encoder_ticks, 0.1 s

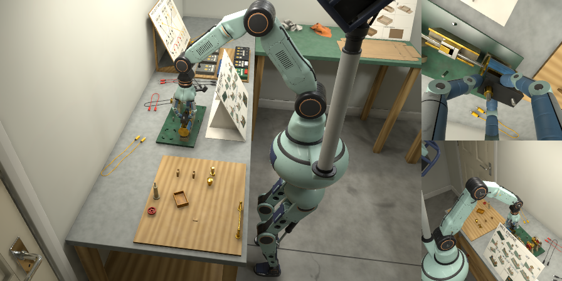R joints 7 28 100 4 47 -97, 501 -54 994, 0 4 -100, 4 100 4, 30, tips 0 -24 145, 19 12 146, -19 12 146. Torso joints 314. Base. Camera 266 1120 1853, 8 -76 -65, -99 -12 3
2131,2372,3186,2094,2582,939,30,0,-24,145,19,12,146,-19,12,146,314,0,0,2048

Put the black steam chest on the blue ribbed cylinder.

2131,2374,3187,2094,2578,938,15,0,-21,144,4,8,140,-3,8,139,314,0,0,2048
